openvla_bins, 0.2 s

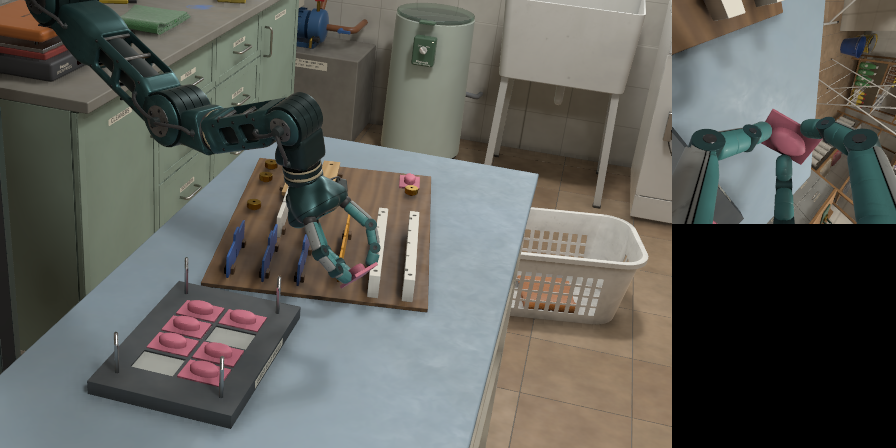R 25 67 1439, 49 87 -2, 41 -25 -88, 37, tips 0 -23 152, 25 14 152, -25 14 152. Base. Camera 800, 8 -90 -44

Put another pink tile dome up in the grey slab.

106 136 108 156 179 138 38 128 128 128 128 128 128 128 128 128 128 128 128
